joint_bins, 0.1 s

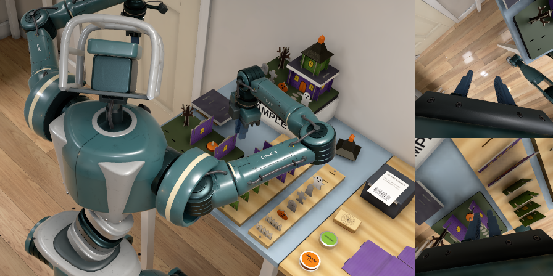R joints 106 35 -103 104 -78 83 -82, 439 -121 116, 0 1 -100, -51 -86 -1, 16. L joints 96 57 -77 94 95 -108 -16, 470 314 198, 0 -1 -100, -82 -57 1, 48. Torso joints 328. Base. Camera -681 -666 1320, 61 36 -71, 58 -81 9

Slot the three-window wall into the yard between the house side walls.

130 129 124 125 129 127 137 38 128 128 128 128 128 128 128 110 129 128 128 128
